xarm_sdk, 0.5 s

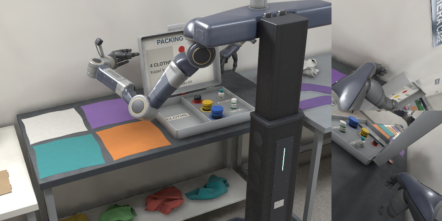R 575 -238 77, 0 2 -100, 0 100 2, 57, tips 15 11 125, 23 83 125, 6 83 125, -10 40 66, -21 39 60. L 531 305 281, -1 -100 0, -98 1 17, 81, tips 15 1 124, 21 -94 126, 4 -95 125, -12 -95 121, -28 -96 107. Base. Camera -1224 949 924, 81 -37 -45, -43 -90 -3
right.set_servo_cartesian([575.3, -237.7, 77.0, 179.1, 0.0, 180.0])
right.set_gripper_position(508)
right.move_thumb(14.9, 10.6, 124.6)
right.move_index(23.3, 83.0, 125.4)
right.move_middle(6.2, 82.9, 125.3)
right.move_ring(-10.4, 40.0, 66.0)
right.move_little(-21.1, 39.3, 60.0)
left.set_servo_cartesian([531.3, 304.5, 281.0, 90.7, -79.9, -1.5])
left.set_gripper_position(713)
left.move_thumb(14.9, 1.1, 124.3)
left.move_index(20.8, -94.3, 125.5)
left.move_middle(4.2, -94.6, 125.1)
left.move_ring(-12.1, -95.1, 121.4)
left.move_little(-27.8, -95.5, 106.8)
base.move(0.0, 0.0, 0.0)

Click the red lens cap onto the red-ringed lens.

right.set_servo_cartesian([575.4, -237.7, 77.0, 179.1, 0.0, 180.0])
right.set_gripper_position(504)
right.move_thumb(14.8, 10.2, 124.6)
right.move_index(23.4, 83.6, 125.4)
right.move_middle(6.2, 82.7, 125.3)
right.move_ring(-10.4, 40.1, 65.4)
right.move_little(-21.0, 39.2, 59.5)
left.set_servo_cartesian([534.7, 279.8, 281.6, 90.7, -79.9, -1.5])
left.set_gripper_position(636)
left.move_thumb(15.0, -5.8, 124.4)
left.move_index(20.8, -90.3, 125.5)
left.move_middle(4.2, -91.7, 125.1)
left.move_ring(-12.1, -91.3, 121.4)
left.move_little(-27.8, -93.5, 107.8)
base.move(0.1, 0.0, 0.0)
